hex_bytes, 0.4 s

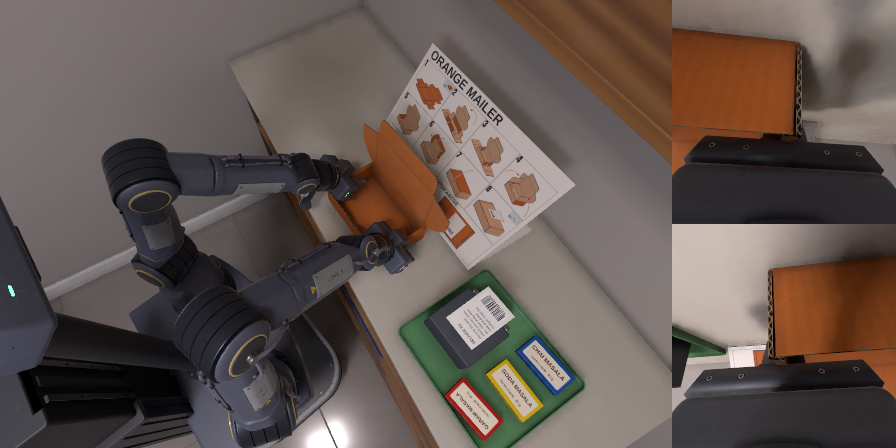R 119 839 314, 55 75 36, -54 0 84, 9. L 8 840 493, 56 75 36, -54 0 84, 10. Base. Camera 865, -6 91 40, 100 6 0

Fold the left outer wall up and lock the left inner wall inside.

7D98047D87FC7F980DBE37C17FE7CD800800800BF7800800800
